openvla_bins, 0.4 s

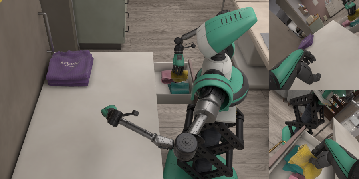R 316 -118 2114, -1 75 66, 1 66 -75, 8, tips 18 30 126, 22 54 127, 3 53 128, -12 48 122, -28 49 109. L -112 158 1565, -7 59 80, 27 79 -56, 46, tips 15 -16 124, 21 -77 125, 4 -77 125, -13 -78 122, -27 -80 109. Base. Camera 2139, 1 -74 -67

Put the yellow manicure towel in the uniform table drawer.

131 132 137 128 128 128 1 128 128 128 128 128 128 128 128 128 128 128 128 128 128 128 128 128 128 128 128 128 123 128 128 128 128 128 128 128 128 128 128 128 128 128 128 128 128 128 128
